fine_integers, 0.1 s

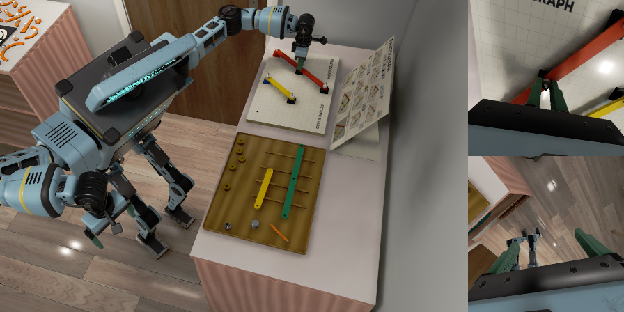R 394 -338 236, 0 0 -100, 0 -100 0, 110. L 344 730 57, 0 0 -100, 39 -92 0, 17. Base. Camera 994 -494 1239, -39 45 -80, 78 62 -4
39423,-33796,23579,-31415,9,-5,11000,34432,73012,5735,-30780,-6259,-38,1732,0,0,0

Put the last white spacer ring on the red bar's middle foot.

39421,-33797,23578,-31415,8,-4,11000,34441,73014,5760,-30779,-6247,-45,2732,14,3,-4
